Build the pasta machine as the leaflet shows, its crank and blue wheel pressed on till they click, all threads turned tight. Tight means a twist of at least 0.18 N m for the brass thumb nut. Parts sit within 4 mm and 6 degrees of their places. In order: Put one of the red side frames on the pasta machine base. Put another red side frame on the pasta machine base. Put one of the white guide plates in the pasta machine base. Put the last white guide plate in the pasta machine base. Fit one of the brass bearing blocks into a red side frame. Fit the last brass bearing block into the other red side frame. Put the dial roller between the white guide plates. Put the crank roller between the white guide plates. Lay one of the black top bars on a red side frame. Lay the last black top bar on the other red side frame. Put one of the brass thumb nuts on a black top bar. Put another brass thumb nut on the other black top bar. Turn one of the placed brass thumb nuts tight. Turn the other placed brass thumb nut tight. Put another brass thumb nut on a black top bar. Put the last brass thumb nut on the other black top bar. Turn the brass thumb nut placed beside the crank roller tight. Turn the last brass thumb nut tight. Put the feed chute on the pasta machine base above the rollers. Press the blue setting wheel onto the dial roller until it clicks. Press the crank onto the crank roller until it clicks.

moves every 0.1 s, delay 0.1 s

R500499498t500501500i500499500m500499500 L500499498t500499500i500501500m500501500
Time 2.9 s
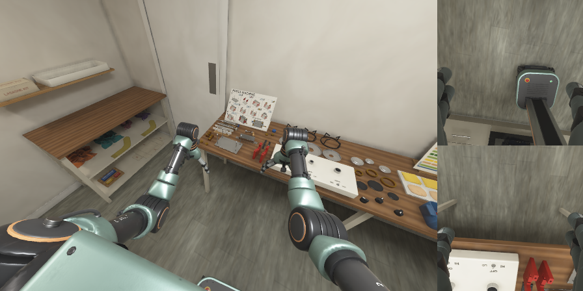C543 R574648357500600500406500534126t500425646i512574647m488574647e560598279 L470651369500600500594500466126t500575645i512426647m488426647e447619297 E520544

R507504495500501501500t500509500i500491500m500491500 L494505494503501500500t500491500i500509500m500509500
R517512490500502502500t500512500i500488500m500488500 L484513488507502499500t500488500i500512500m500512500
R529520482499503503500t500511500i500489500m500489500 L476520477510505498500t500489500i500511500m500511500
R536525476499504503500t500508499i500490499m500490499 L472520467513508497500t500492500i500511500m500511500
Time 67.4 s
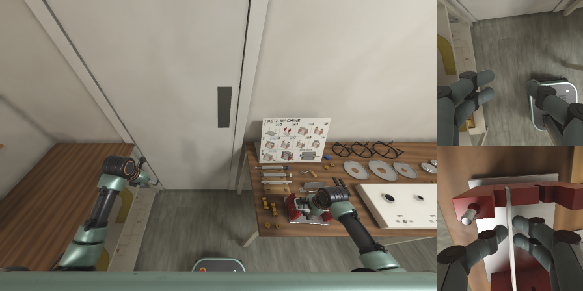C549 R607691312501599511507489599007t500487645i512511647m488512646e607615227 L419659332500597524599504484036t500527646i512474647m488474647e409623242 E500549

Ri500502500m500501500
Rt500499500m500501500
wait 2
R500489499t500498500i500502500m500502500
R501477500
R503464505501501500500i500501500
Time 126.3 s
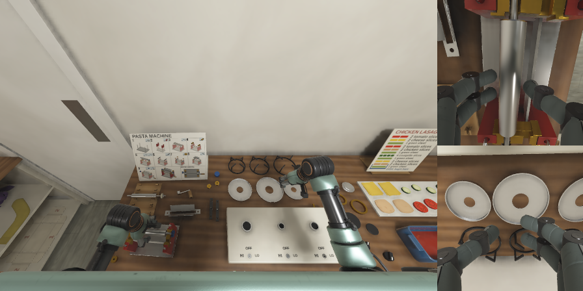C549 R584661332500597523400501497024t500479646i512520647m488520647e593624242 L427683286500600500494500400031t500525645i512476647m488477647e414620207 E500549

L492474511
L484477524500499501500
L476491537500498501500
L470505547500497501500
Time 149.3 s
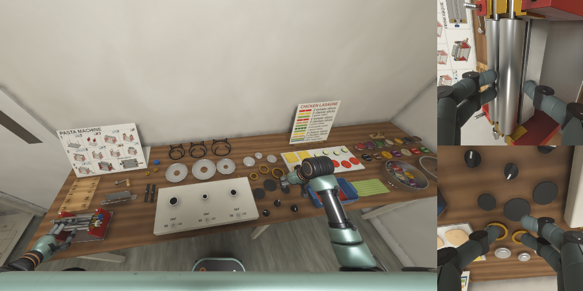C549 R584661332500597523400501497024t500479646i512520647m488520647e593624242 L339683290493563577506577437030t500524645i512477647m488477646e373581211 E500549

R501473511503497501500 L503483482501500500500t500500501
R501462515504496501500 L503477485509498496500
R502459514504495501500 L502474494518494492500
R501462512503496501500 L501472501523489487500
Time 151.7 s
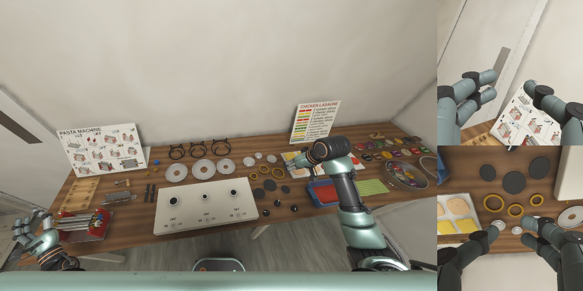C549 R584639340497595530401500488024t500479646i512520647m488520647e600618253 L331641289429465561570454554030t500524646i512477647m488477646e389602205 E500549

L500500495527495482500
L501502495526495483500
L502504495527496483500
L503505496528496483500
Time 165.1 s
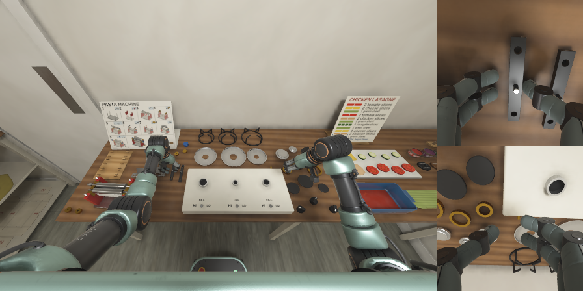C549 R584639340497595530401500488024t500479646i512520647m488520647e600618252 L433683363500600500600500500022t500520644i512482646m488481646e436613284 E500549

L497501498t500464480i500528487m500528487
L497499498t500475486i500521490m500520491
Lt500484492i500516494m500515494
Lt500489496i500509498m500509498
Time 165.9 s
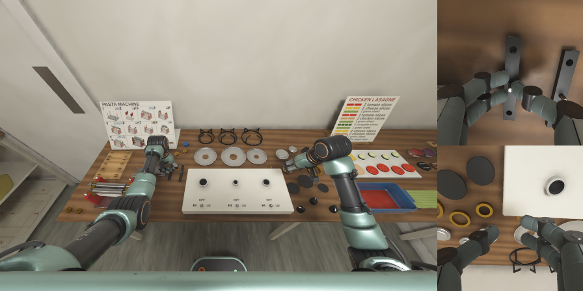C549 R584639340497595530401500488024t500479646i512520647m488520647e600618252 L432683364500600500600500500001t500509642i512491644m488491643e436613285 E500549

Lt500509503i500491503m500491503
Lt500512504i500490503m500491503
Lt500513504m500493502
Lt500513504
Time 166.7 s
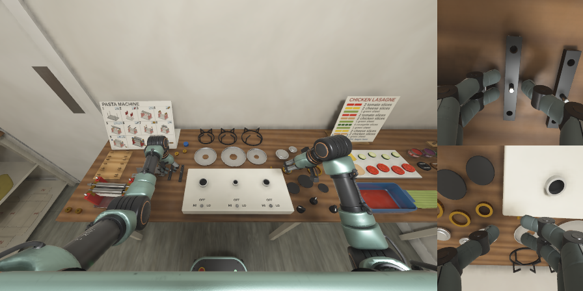C549 R584639340497595530401500488024t500479646i512520647m488520647e600618252 L432683363500600500600500500025t500522645i512480646m488480646e436613284 E500549

Lm500499500
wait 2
L499490498
L500477499m500500501
L504463502t500499500
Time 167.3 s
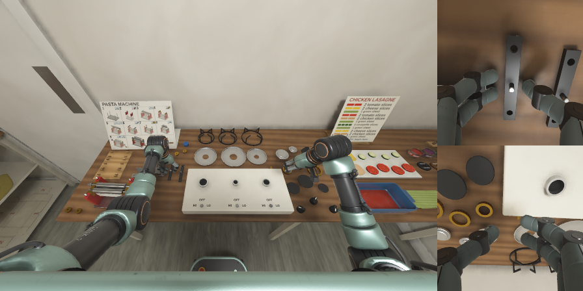C549 R584639340497595530401500488024t500479646i512520647m488520647e600618252 L432681363500600500600500500029t500524646i512478646m488479646e436614283 E500549

L509459503i500501500
L511463504
L511473504m500500499
L507486502
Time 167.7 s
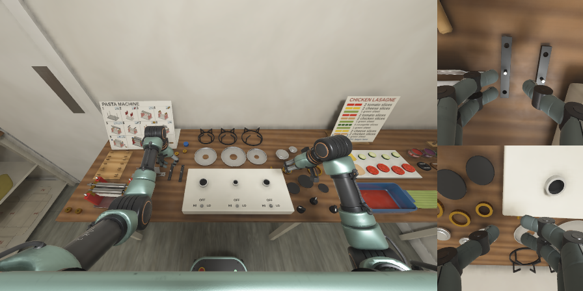C549 R584639340497595530401500488024t500479646i512520647m488520647e600618252 L436666365500600500600500500027t500523646i512479646m488479647e438613285 E500549

hold
hold
hold
hold
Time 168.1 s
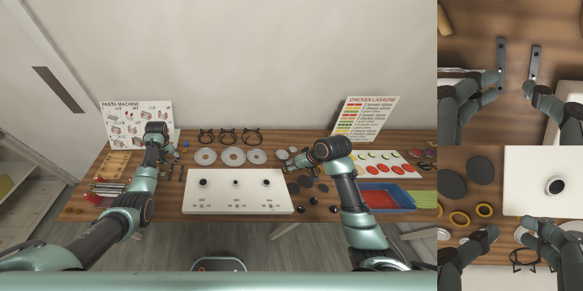C549 R584639340497595530401500488024t500479646i512520647m488520647e600618252 L437664365500600500600500500027t500523646i512479646m488479646e439612286 E500549

Lt500507503i500492503m500493503
Lt500524505i500475505m500476505
Lt500539503i500458503m500461503
Lt500543497i500457498m500460498
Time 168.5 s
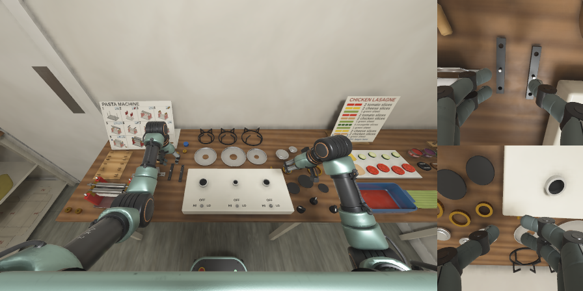C549 R584639340497595530401500488024t500479646i512520647m488520647e600618252 L437664365500600500600500500070t500544651i512457652m488458651e438612286 E500549

Lt500530495i500469495m500468495
Lt500517495
hold
hold
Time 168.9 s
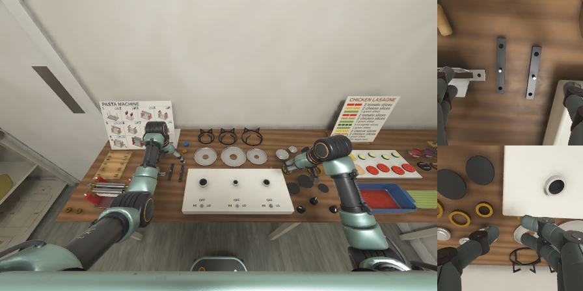C549 R584639340497595530401500488024t500479646i512520647m488520647e600618252 L437664365500600500600500500126t500574646i512427647m488427647e439612286 E500549

L512501505500500501500t500496500i500503500m500504500
L523505512500500503500t500488500i500512500m500512500
L529515514500500503500t500488500m500512500
L524524510500500503500t500490499i500510499m500511499
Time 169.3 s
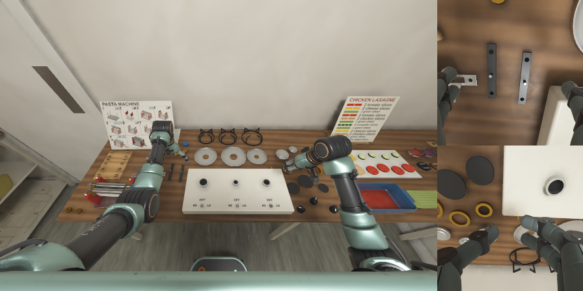C549 R584639340497595530401500488024t500479646i512520647m488520647e600618252 L444667369497600500600503500111t500565646i512437647m488437647e445609290 E500549

L515526504501501502500t500493499i500510499m500511499
L506522500t500494500i500511500m500511500
L500512498t500495500i500512500m500513500
Lt500494500i500512498m500513496
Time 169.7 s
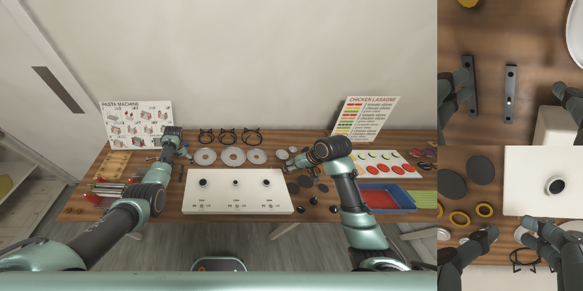C549 R584639340497595530401500488024t500479646i512520647m488520647e600618252 L448676371495600500600505499090t500557646i512449647m488450646e447607291 E500549

Lt500493500i500512494m500512492
L500499499t500492500i500512488m500513485
Lt500491499i500512486m500512488
Lt500491495i500511490m500511492
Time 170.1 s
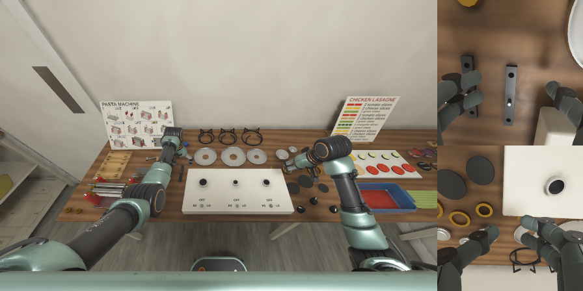C549 R584639340497595530401500488024t500479646i512520647m488520647e600618252 L448676371495600500600505500064t500548645i512465636m488468633e447607291 E500549

Lt500490491i500511495m500510497
Lt500490488i500509498m500506499
Lt500488488i500506499m500505500
Lt500490492
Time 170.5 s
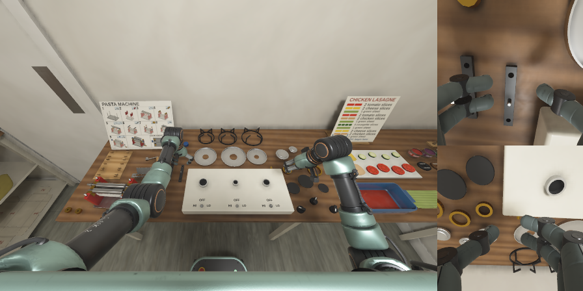C549 R584639340497595530401500488024t500479646i512520647m488520647e600618252 L448676371495600500600505500041t500534633i512476631m488476631e447607291 E500549

Lt500492496
Lt500494499i500501500
Lt500495500
Lt500495500m500501500
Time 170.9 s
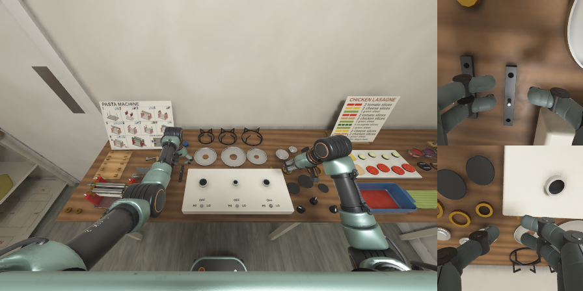C549 R584639340497595530401500488024t500479646i512520647m488520647e600618252 L448676371495600500600505500030t500525629i512478630m488478631e447607291 E500549

Lt500498500m500500499
Lt500498499i500503499m500503499
Lt500500501i500501500m500499500
Li500500501
Lt500501501i500499501
Li500499500
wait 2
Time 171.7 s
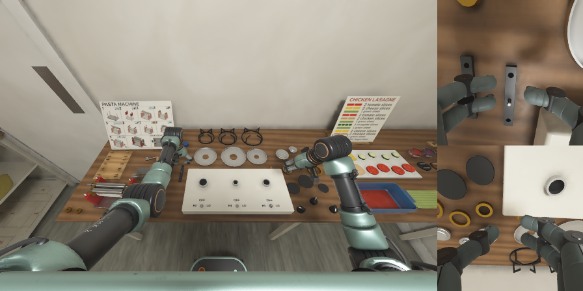C549 R584639340497595530401500488024t500479646i512520647m488520647e600618252 L448676371495600500600505500028t500523630i512478630m488478630e447607291 E500549

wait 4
L500507499
L500515498500500501500
L500522498
L500524499
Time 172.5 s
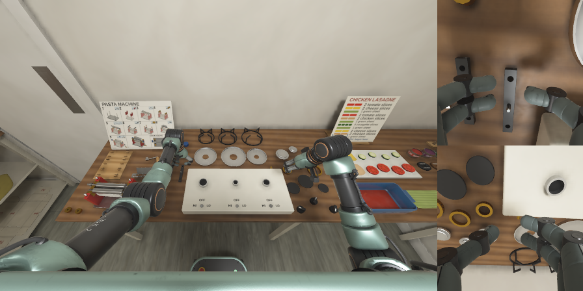C549 R584639340497595530401500488024t500479646i512520647m488520647e600618252 L449681371494600500600506499028t500523630i512478630m488478630e447606292 E500549

L499521499500499500500
L499513499
L499507498
hold
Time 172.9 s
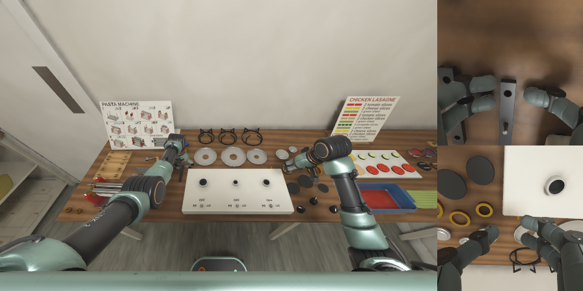C549 R584639340497595530401500488024t500479646i512520647m488520647e600618252 L449687371495600500600505500027t500522628i512478630m488478630e447603296 E500549

hold
hold
Lt500499502i500503500m500503500
Lt500497502i500505500m500505500
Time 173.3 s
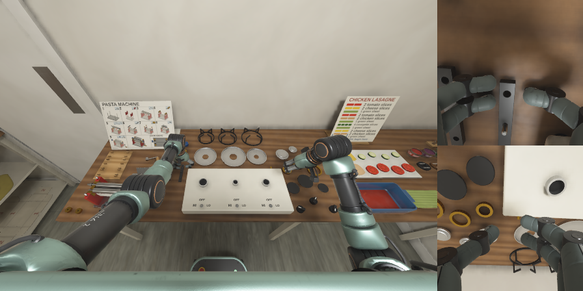C549 R584639340497595530401500488024t500479646i512520647m488520647e600618252 L449687372495600500600505500027t500522628i512478630m488478630e447602296 E500549

hold
Li500505500m500505500
Lt500498501i500505500m500505500
Li500505500m500505500
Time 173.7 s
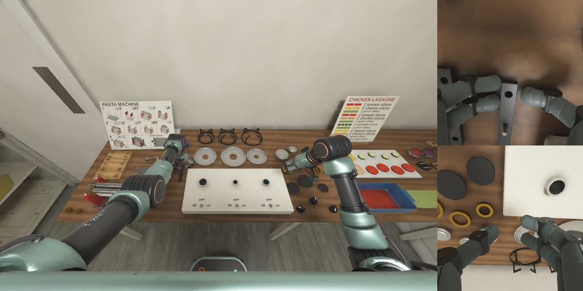C549 R584639340497595530401500488024t500479646i512520647m488520647e600618252 L449687372495600501600505500017t500519628i512485630m488485630e447602296 E500549

Lt500503501i500505500m500505500
Li500505500m500505500
Li500505500m500499500
Li500505500
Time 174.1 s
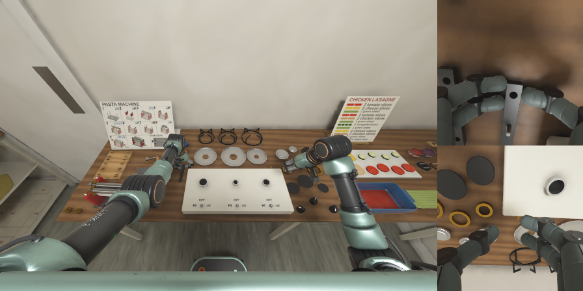C549 R584639340497595530401500488024t500479646i512520647m488520647e600618252 L448688372495600501600505500014t500520628i512490630m488488630e447602296 E500549

Lt500499502i500499500m500500501
Lt500491498i500505497m500507497
Lt500483493i500511493m500514493
Lt500478487i500518488m500518489
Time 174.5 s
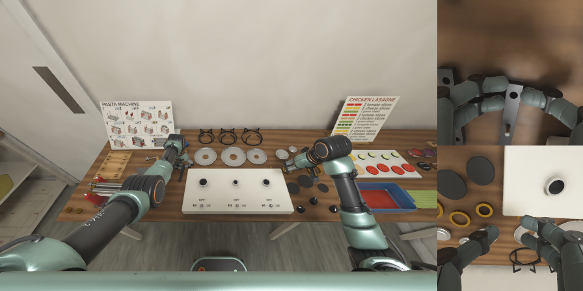C549 R584639340497595530401500488024t500479646i512520647m488520647e600618252 L448688372495600501600505500011t500518628i512490630m488489630e447602296 E500549

hold
Lt500479487i500520488m500518490
hold
hold
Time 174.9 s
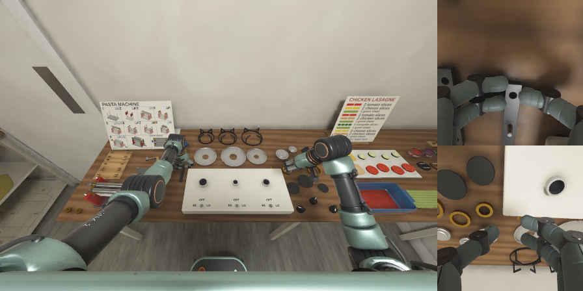C549 R584639340497595530401500488024t500479646i512520647m488520647e600618252 L449687372495600501600505500010t500517628i512490630m488490630e447602296 E500549

hold
L498492497
L495481497
L482472498501496499500
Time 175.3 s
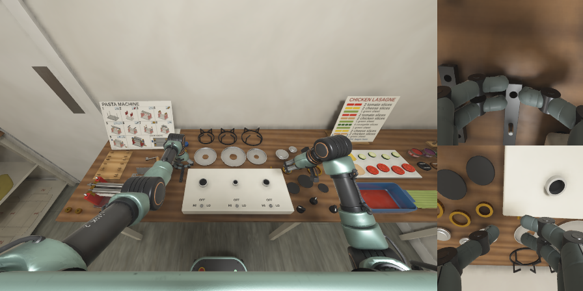C549 R584639340497595530401500488024t500479646i512520647m488520647e600618251 L447683371495600500600505501010t500517629i512490631m488490631e447605293 E500549

L466469496502492497500
L452472492503489496500
L444475489504489496500
L444477486504490496500
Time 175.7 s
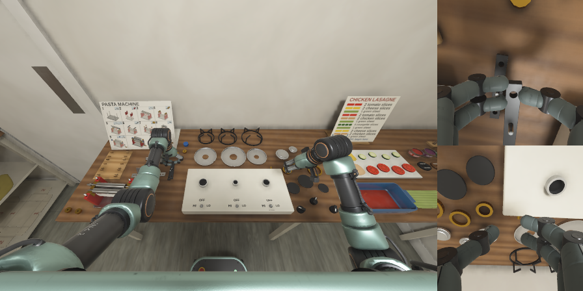C549 R584639340497595530401500488024t500479646i512520647m488520647e600618252 L430673369499600504599501514010t500517629i512490631m488490631e435612286 E500549

L445475483505492496500
L448472478505494497500t500479485m500517488
L452469474505496498500
L459466470504499499500
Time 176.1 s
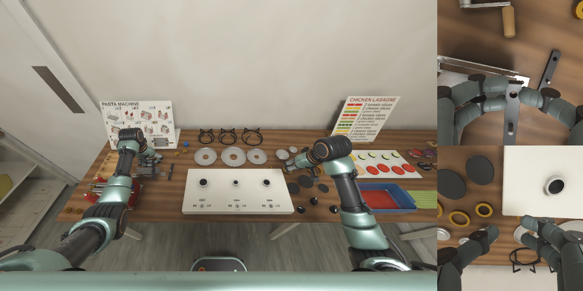C549 R584639340497595530401500488024t500479646i512520647m488520647e601618252 L409662360503599512597495523010t500517629i512490631m488490631e416615275 E500549

L465464465503502500500
L474464459501506501500
L483465454499509502500
L494470450496512502500
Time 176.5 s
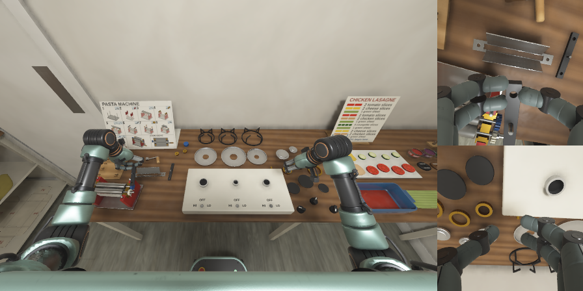C549 R584639340497595530401500488024t500479646i512520647m488520647e601618252 L398648345502599514599496516010t500517629i512490631m488490631e396611259 E500549

L502477449493514502500
L507490454492513502500
L508501462492510503500
L506510476493506502500
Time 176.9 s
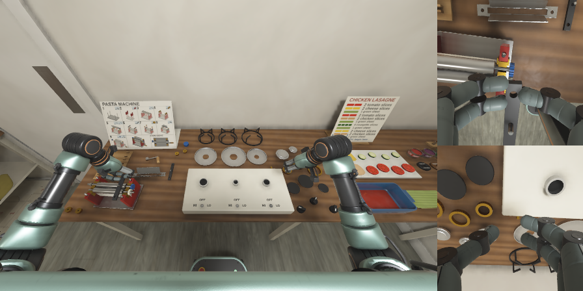C549 R584639340497595530401500488024t500479646i512520647m488520647e601618252 L400643326500600505600500498010t500517629i512490631m488490631e385605248 E500549

L504512487495504501500
L502509494
hold
L500499499
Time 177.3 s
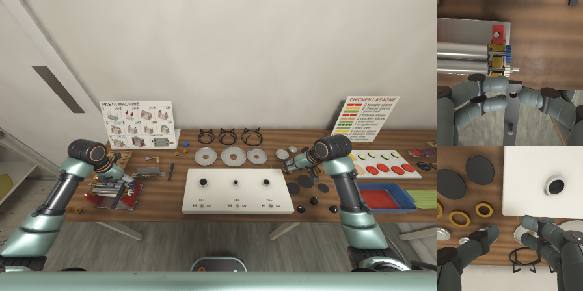C549 R584639340497595530401500488024t500479646i512520647m488520647e600618252 L401646322499600500600501495010t500517629i512490631m488490631e387607246 E500549

hold
hold
hold
L501499499
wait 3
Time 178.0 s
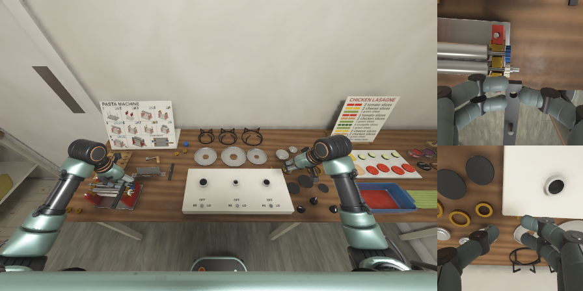C549 R584639340497595530401500488024t500479646i512520647m488520647e601618252 L401646322499600500600501495010t500517629i512490631m488490631e387607246 E500549

B504500500
L501499499 B513500500
B522499500
B522499500
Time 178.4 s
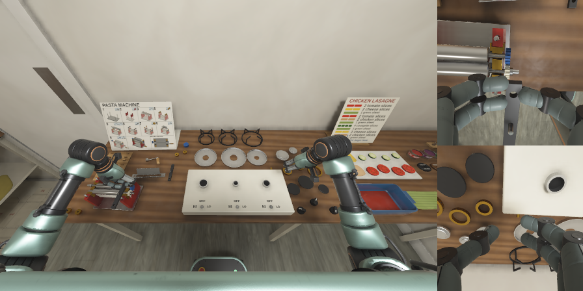C548 R584638341497595531401501488024t500479646i512520647m488520647e600618254 L401646324499600501600501495010t500517629i512490631m488490631e388608249 E500549

B513499500
hold
hold
hold
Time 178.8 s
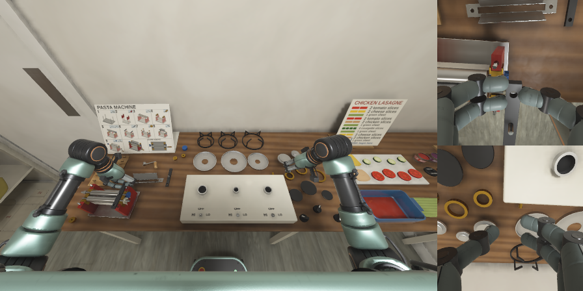C549 R584639339497595530401500488024t500479646i512520647m488520647e601618250 L401647321499600500600501495010t500517629i512490631m488490631e387607244 E500549

hold
hold
hold
hold
